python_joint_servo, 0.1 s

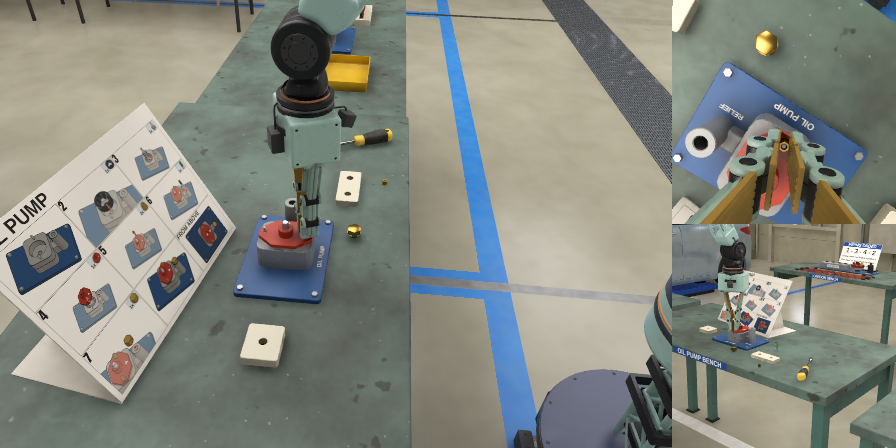R joints 1 47 100 0 33 -26, 833 -20 89, 0 0 -100, -42 91 -1, 9. Torso joints 153. Camera 714 712 691, 7 -77 -63, -99 -10 2
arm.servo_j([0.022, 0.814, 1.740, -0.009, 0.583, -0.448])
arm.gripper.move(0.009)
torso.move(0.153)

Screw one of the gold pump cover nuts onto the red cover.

arm.servo_j([0.024, 0.815, 1.738, -0.003, 0.586, -0.118])
arm.gripper.move(0.000)
